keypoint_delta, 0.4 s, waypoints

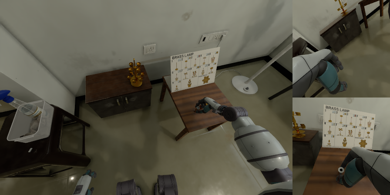R 388 752 368, -38 92 4, 11 0 99, 10, tips 22 37 153, 23 81 155, 9 55 93. L -339 878 -87, 0 100 -1, 12 -1 -99, 45, tips 21 -25 153, 30 -91 154, 6 -91 154. Base. Head -7 58. Camera 1215, 0 85 53, 100 0 0

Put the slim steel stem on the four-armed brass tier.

R500500500501500510499500490t500506500i500493500m500500500 L500500500501500496499500504t500500500 B500500500 E501500
